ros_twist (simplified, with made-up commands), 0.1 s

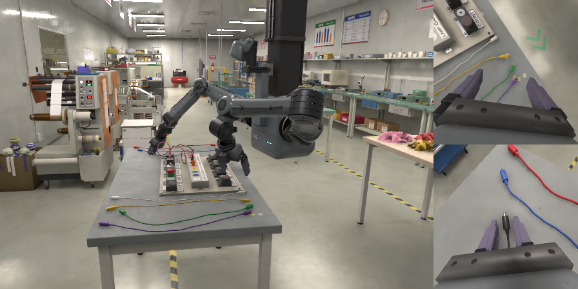R 474 -773 841, 34 -50 -79, -83 -56 0, 33. L 307 182 1000, -41 -28 -87, -57 82 0, 94. Base. Camera 815 1298 1408, -35 -91 -24, -93 36 1

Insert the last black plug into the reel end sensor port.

right_twist: {linear: {x: 0.001, y: -0.001, z: -0.005}, angular: {x: 0.00, y: 0.00, z: 0.00}}
right_gripper: {position: 0.033}
left_twist: {linear: {x: 0.000, y: 0.000, z: 0.000}, angular: {x: 0.00, y: 0.00, z: 0.00}}
left_gripper: {position: 0.094}
cmd_vel: {linear: {x: 0.000, y: 0.000}, angular: {z: 0.00}}
